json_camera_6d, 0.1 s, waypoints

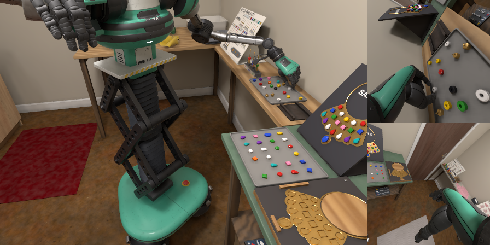R -193 -150 414, 4 83 55, 73 35 -59, 96, tips 15 -12 123, 21 106 124, 4 106 125, -13 107 122, -28 104 102. L 511 -180 1154, 45 68 58, -36 -46 81, 12, tips 15 -28 124, 15 -65 126, 6 -44 74, -10 -40 66, -21 -39 60. Base. Camera 1334, -4 -84 -55
{"right": {"position": [-0.193, -0.150, 0.414], "rotation": [0.685, -0.426, 0.591, 0.727, 0.353, -0.589], "gripper": 0.096, "thumb": [0.015, -0.012, 0.123], "index": [0.021, 0.106, 0.124], "middle": [0.004, 0.106, 0.125], "ring": [-0.013, 0.107, 0.122], "little": [-0.028, 0.104, 0.102]}, "left": {"position": [0.511, -0.180, 1.154], "rotation": [-0.819, 0.574, -0.031, -0.356, -0.464, 0.811], "gripper": 0.012, "thumb": [0.015, -0.028, 0.124], "index": [0.015, -0.065, 0.126], "middle": [0.006, -0.044, 0.074], "ring": [-0.010, -0.040, 0.066], "little": [-0.021, -0.039, 0.060]}, "base": [0.000, 0.000, 0.000]}

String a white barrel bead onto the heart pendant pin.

{"right": {"position": [-0.193, -0.150, 0.414], "rotation": [0.686, -0.424, 0.591, 0.726, 0.351, -0.591], "gripper": 0.096, "thumb": [0.015, -0.012, 0.123], "index": [0.021, 0.106, 0.124], "middle": [0.004, 0.106, 0.125], "ring": [-0.013, 0.107, 0.122], "little": [-0.028, 0.104, 0.102]}, "left": {"position": [0.511, -0.174, 1.159], "rotation": [-0.820, 0.571, -0.031, -0.357, -0.468, 0.808], "gripper": 0.012, "thumb": [0.015, -0.028, 0.124], "index": [0.014, -0.066, 0.126], "middle": [0.006, -0.044, 0.074], "ring": [-0.010, -0.040, 0.066], "little": [-0.021, -0.039, 0.060]}, "base": [0.000, 0.000, 0.000]}
